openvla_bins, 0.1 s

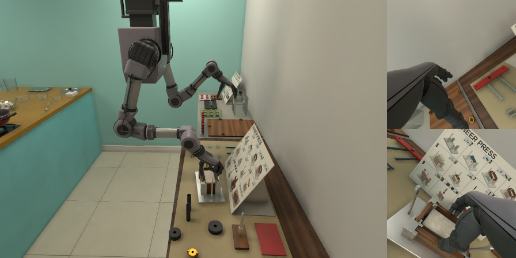R 84 219 1184, 1 91 42, 100 -5 8, 63, tips 16 4 124, 24 82 125, 5 84 125, -12 43 56, -28 40 50. L 220 -218 1571, 0 91 41, -100 -2 5, 96, tips 15 12 123, 26 -105 124, 5 -106 125, -16 -106 122, -40 -102 103. Base. Camera 788, 0 -91 -41

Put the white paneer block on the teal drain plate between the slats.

127 129 127 128 128 128 128 128 128 128 128 128 128 128 128 128 128 128 128 128 128 128 128 128 128 128 128 128 255 128 128 128 128 128 128 128 128 128 128 128 128 128 128 128 128 128 128
